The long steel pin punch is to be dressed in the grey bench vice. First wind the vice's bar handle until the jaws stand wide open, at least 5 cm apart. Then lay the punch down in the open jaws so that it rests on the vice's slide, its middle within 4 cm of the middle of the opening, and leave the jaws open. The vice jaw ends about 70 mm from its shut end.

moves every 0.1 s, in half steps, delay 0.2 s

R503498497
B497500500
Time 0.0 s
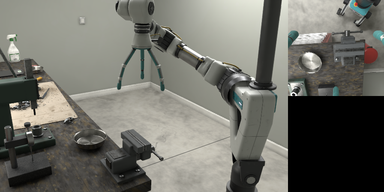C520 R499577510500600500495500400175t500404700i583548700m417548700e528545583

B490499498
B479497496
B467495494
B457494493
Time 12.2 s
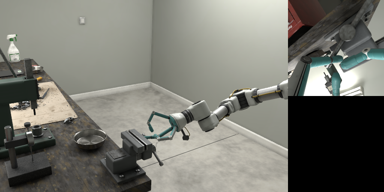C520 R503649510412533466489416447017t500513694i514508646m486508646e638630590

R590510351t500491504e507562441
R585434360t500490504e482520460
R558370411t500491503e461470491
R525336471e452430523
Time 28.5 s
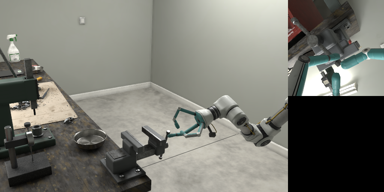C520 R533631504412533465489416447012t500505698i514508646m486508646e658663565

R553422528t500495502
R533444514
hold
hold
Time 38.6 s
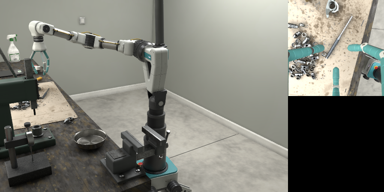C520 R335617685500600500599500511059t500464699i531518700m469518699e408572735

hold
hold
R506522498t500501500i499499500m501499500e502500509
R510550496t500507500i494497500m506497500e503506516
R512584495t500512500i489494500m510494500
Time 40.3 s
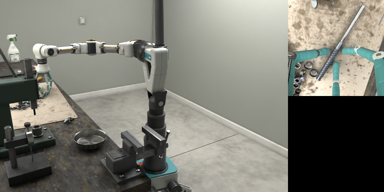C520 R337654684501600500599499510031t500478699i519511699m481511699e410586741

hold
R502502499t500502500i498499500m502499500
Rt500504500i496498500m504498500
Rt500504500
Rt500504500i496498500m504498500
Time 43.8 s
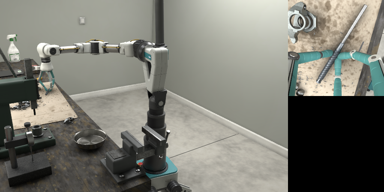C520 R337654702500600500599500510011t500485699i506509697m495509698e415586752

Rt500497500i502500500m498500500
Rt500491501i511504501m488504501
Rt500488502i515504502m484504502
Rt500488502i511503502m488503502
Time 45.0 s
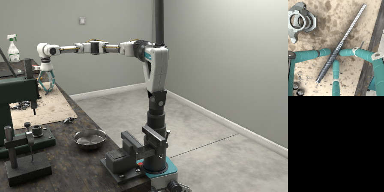C520 R337654702500600500599500510010t500483697i507505695m493505695e415586751

R508494451t500490503i520509505m480510505
R508496454t500497500i506503501m494503501
R506498461t500501499i498499499m502499499
R505502472t500502499
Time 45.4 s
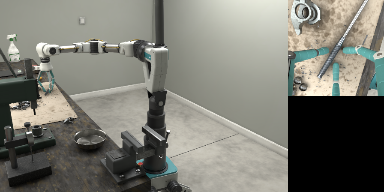C520 R338653695500600500599500510044t500473700i525514701m475515701e413585748

R504506483
R505508490
hold
R503502497
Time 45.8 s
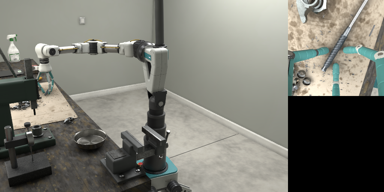C520 R338654691500600500599500510037t500475699i522512699m478513699e412586746

hold
Ri498501500
hold
Rt500502500i497500500m502499500
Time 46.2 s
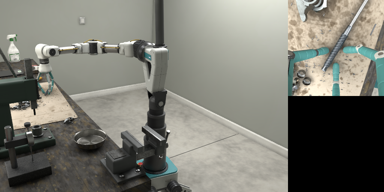C520 R338654691500600500599500510036t500475699i522512699m479512699e412586746

Rt500505500i496498500m504497500
hold
Rt500505500i496498500
Rt500505500i496498500m504498500
Rm504498500
Rt500505500i496498500m504498500
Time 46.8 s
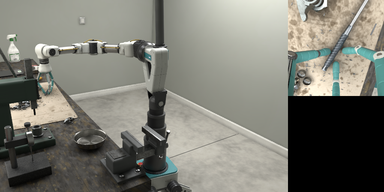C520 R338654691500600500599500510026t500481699i518511699m483510699e412586746

Rt500505500i496498500m504498500
Rt500501500i496498500m504497500
Rt500499500i496498500m504497500
Ri496497500m504497500
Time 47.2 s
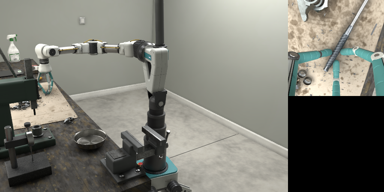C520 R338654691500600500599500510020t500484700i514509699m486509700e412586746

Ri496497500m504497500
Ri500499500m505497500
Rm505497500
Rm505497500
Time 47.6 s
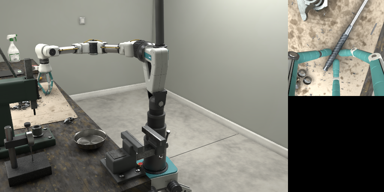C520 R338654691500600500599500510017t500482700i511507700m488507700e412586746

Rm505496500
Rm505496499
Rm506496499
Rm506496499
hold
Rm505496499
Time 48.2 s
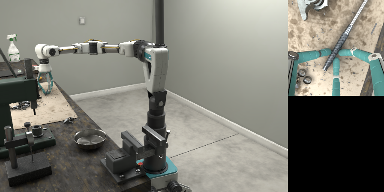C520 R338654691500600499599500510014t500481700i512507699m493505700e412586746

Rt500503499i498499500m502497499
Rt500514495i485491494m516490493
Rt500525490i472484486m529482484
R503500503t500532487i467480481m536477478
R504486502i470480483m531477480
R504466502i471480483
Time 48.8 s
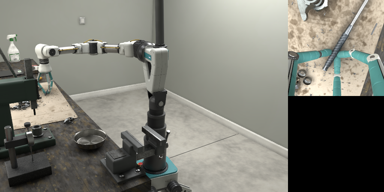C520 R338654691500600500599500510007t500484699i506505698m498505698e412586746

R504434499t500529488i469481482m529476481
R505406496
R511390491498504501500
R517388480494508502500m529475481
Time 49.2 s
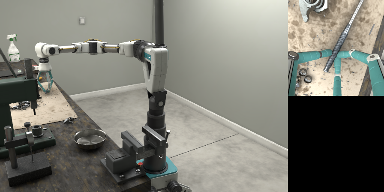C520 R338649691500600500599500510006t500484698i506505698m498505698e412583746

R536412459487518506500e511476519
R554438437477528510500e521490540
R573464419469536513500m528474481e530504556
R581476407465542514500e533512559
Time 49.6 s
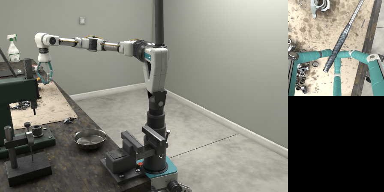C520 R342633686497600494600503502006t500484698i506505697m498505698e413579749

R585482400464542513500e533516556
R588484397464544513500
R588484397462544514500
R588484397462544514500m527473481
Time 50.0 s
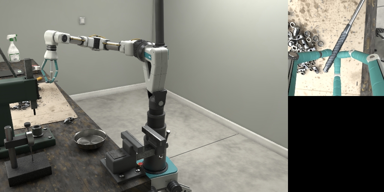C520 R352630672487597479598509481006t500484698i505505697m498505698e418580757

R588484397462544514500
R589484394461544513500
R589486394461544513500
R589486394461544513500
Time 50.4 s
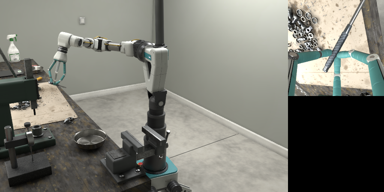C520 R364627655472590465589511456006t500484698i505505697m498505698e421584761

R590488393462544514500i470481482m527472481e479538463
R590486393462544511500
R589486392461546504500
R586482391459548493500
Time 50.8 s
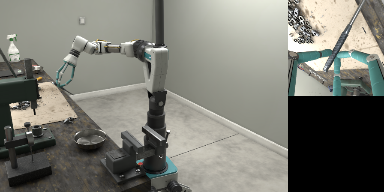C520 R377625638456579457575506434005t500484698i505504697m498504698e417590755

R583484391459552480500
R582482393460554472500t501530488m526471481
R582482393458554467500
R582482393459554464500e474534351
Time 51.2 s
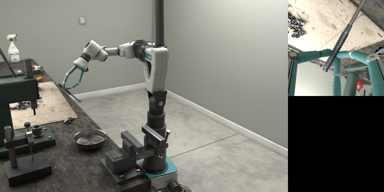C520 R390622620447571454555487417005t500484699i505504697m498504698e409597735

R582482393457554466500e484534347
R582482393459554464500e496534345
R582482393459554464500e502518350
R582482393457554463500e503484363
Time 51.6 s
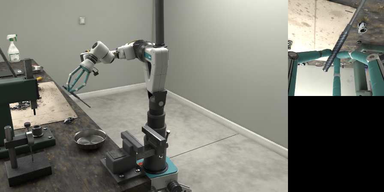C520 R404620601446571454519457412005t500484699i505504697m498504698e406603710

R582482393457554466500e502448374
R582482393457554466500t501530488m525470481e504426383
R582482393459554464500e510414386
R581484395459552464500e518412392
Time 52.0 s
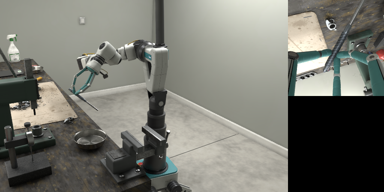C520 R415618586446571454488440421005t500484699i505504697m498504698e407597687

R575486403463548466500e523414404
R564486418467542471500e526424420
R542490445477528480500e519448449
R525494471e510474475
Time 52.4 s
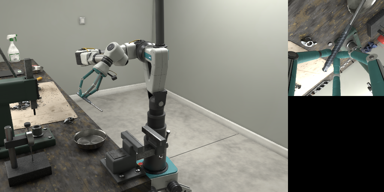C520 R428615568446571454453430446005t500483699i504504697m497503698e410583670

Re502492496
hold
R503496500497500500500
Rt501531488m524470482
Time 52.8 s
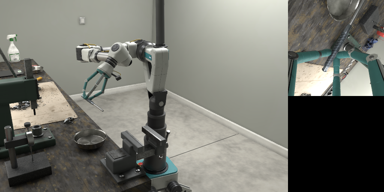C520 R431615565447571454447430453005t500483699i504504697m497503698e412580667

hold
R503498497500500500500t501531488
Rt501531487 B499502499
B495508498
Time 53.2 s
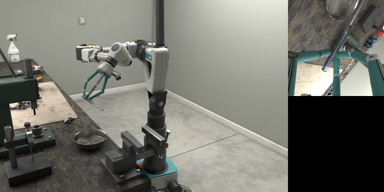C520 R431615565447571453447429454005t500483699i504503697m497503698e411580667

R504498499 B490517495
B485526493
Rt501532487i475483485m528472480 B480535490
B475543489
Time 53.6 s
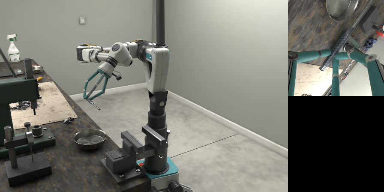C520 R433614564447571454446429454005t500482699i500502695m494501699e417580663

B471549487
Rt501532487m530474479 B469554485
B466557483
B465560483
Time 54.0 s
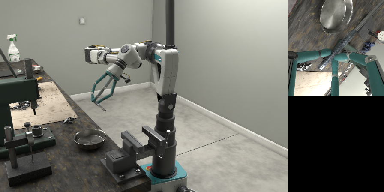C520 R449615550445571456444429456005t500482699i499503695m493501700e435580652

B464561483
B464562483
B464561483
Rt501532487m531474479 B466558484
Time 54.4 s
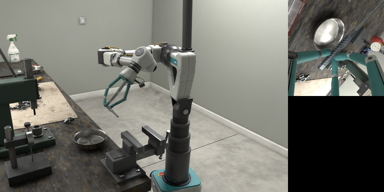C520 R464615538443571459443429459006t500482699i499503695m493501700e457580639

B469553485
B473547486
Rt501532487m532475479 B476541488
B480534491
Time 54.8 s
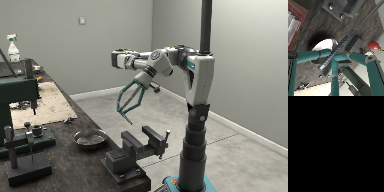C520 R480615522441571462441429462005t500482699i499503695m493501700e475580626

B485525493
B491516495
B496507498
hold
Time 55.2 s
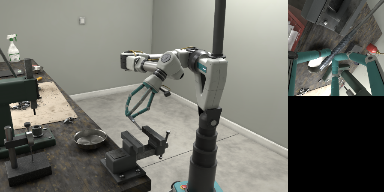C520 R487615515440571463440429463005t500482699i499503695m493501700e485580620

Rt501532487i477483485m533476478
R503496503
hold
hold
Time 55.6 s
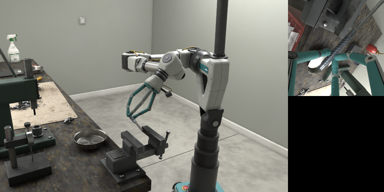C520 R487615516440571463440429463005t500482699i499503695m493501699e485580620

hold
Rt501531487m533477478
hold
hold
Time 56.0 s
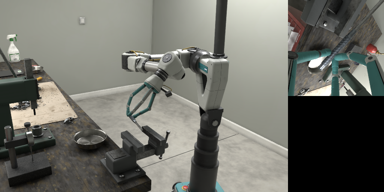C520 R487615515440571463440429463005t500482699i499503695m493501699e485580619

R502506496504492502500
R501516492507484502500
R499526490508476503500t501531488m534477478
R498532489510474505500
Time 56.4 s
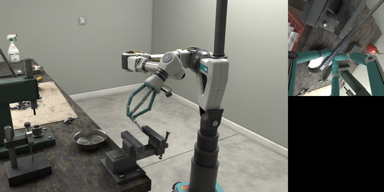C520 R487615515440571463440429461005t500483699i499503695m493502699e485580619

R499540490510476505500
R501546489508480503500
R502556493506486500500t501531488m535478478
R503560495503492500500
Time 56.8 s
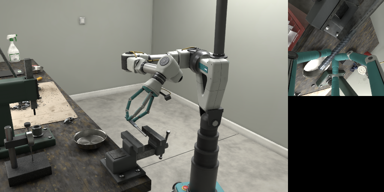C520 R487621513444572458448430450005t500483699i499503695m494502700e484583622

R503560497e501532507
R503556497e501528507
R502548499
R503538497
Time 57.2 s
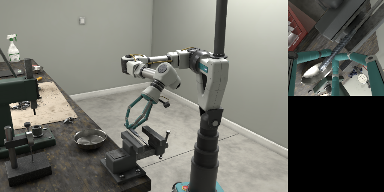C520 R487631512446572457451431446005t500483699i499503695m494502700e484588623

R509526489
R516514478
R521506469
R524500463t501530488m535479478
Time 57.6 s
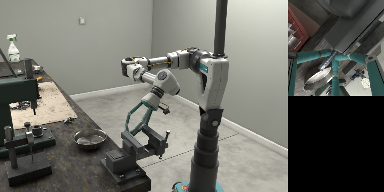C520 R487637512446572457451431447005t500483699i499503695m494502700e485591623

R524500463
R521500466
R519500470
R516502476
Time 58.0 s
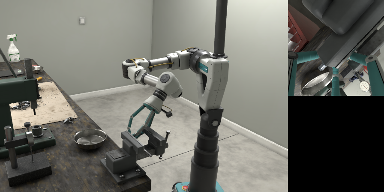C520 R491637506446572457451431446005t500483699i499503695m494502700e487591616

R513504481
R509506487e504498489
R508506491t501530488m536479477
hold
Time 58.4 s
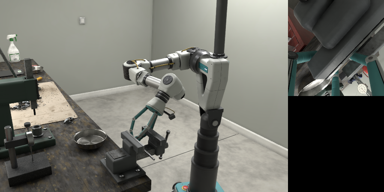C520 R493638503446572457451431447005t500483699i499503695m494502700e488592613

hold
hold
hold
hold
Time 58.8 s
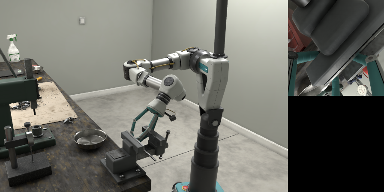C520 R493639502446572457451431447005t500483699i499503695m494502700e488591612

Rt500515495i488491493m520489490
Rt500499500i500500501m500500501
Ri501500500m499500500
Rt500499500i501500500m499500500
Rt500499500i502500500m499500499
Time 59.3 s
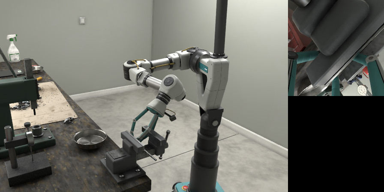C520 R493639502446572457451431447009t500481699i500505696m492504701e488591612

Rt500498500i502501500m499501499
Rt500491500i514506502m491506499
Rt500485500i524510503m483510499
Rt500486501i523510503m483511500
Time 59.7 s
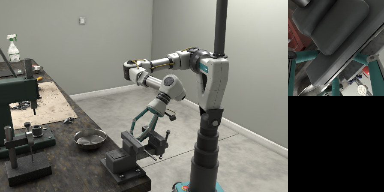C520 R493639502446572457451431447012t500479699i502506696m490504700e488591612

Rt500493501m489507500
Rt500500501
Rt500503500
R498498507t500503499
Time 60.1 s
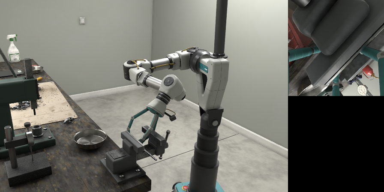C520 R493639502446572457451431447053t500464700i527516699m473516700e488591612

R490498519
R477498538t500501500
R466496558
R465476567
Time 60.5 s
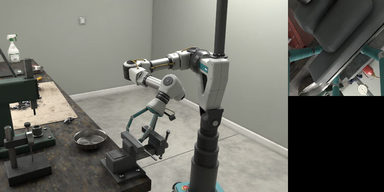C520 R492639505446572457451431447052t500467699i527516699m472516700e487592615

R475440556e481464564
R493408543e487444540
R511390538e491432526
R528388542
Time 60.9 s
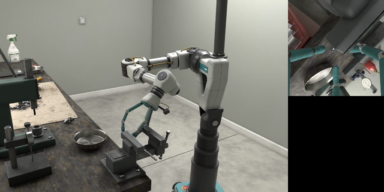C520 R487630515446572457451431447052t500467700i527516699m472516700e484588626

R537392552
R543400556
R543412553
R535434541
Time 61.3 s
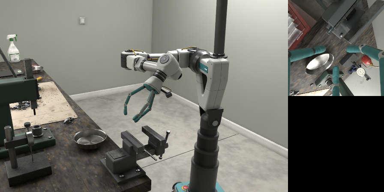C520 R491615522446572457451431447052t500467700i527516699m472516700e483578629

R522460526
hold
R504494502
hold
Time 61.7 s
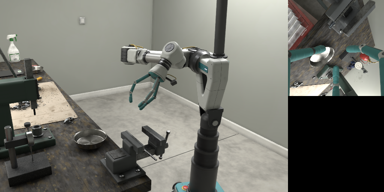C520 R495607528446572457451431447052t500467700i527516699m472516700e483574631

hold
hold
hold
hold
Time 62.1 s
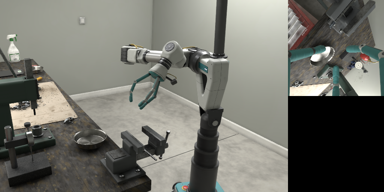C520 R495607527446572457451431447052t500467700i527516699m472516700e483574631

hold
hold
hold
hold
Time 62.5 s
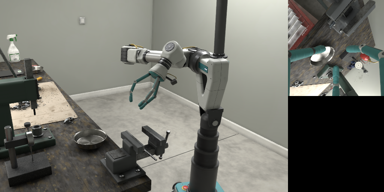C520 R495607527446572457451431447052t500467700i527516699m472516700e483574631

done
